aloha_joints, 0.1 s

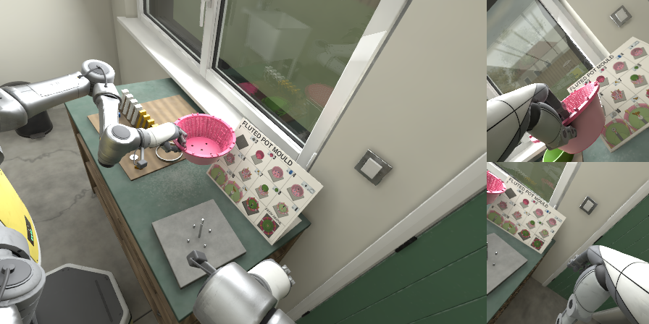R joints 59 125 -51 113 -69 56 -167, 450 -463 333, 0 0 -100, 100 0 0, 104, tips 9 -10 133, 25 112 135, 6 113 135, -11 113 131. L joints 76 46 -84 138 8 -108 103, 589 68 223, 57 6 -82, -82 -2 -57, 0, tips 17 -40 133, 25 -54 136, 6 -54 133, -12 -56 131. Torso joints 652. Base. Camera 237 -513 867, 55 46 -70, 77 -60 22
[1.331, 0.798, -1.474, 2.411, 0.134, -1.882, 1.797, 0.00, 0.017, -0.040, 0.133, 0.025, -0.054, 0.136, 0.006, -0.054, 0.133, -0.012, -0.056, 0.131, 1.028, 2.177, -0.888, 1.978, -1.200, 0.969, -2.922, 1.00, 0.009, -0.010, 0.133, 0.025, 0.112, 0.135, 0.006, 0.113, 0.135, -0.011, 0.113, 0.131, 0.652, 0.000, 0.000, 0.000]

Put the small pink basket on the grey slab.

[1.354, 0.718, -1.516, 2.461, 0.076, -1.862, 1.772, 0.00, 0.020, -0.073, 0.117, 0.019, -0.031, 0.124, 0.005, -0.048, 0.129, -0.011, -0.051, 0.129, 1.036, 2.177, -0.907, 1.986, -1.209, 0.956, -2.918, 1.00, 0.009, -0.010, 0.133, 0.025, 0.112, 0.135, 0.007, 0.113, 0.135, -0.011, 0.113, 0.131, 0.657, 0.000, 0.000, 0.000]
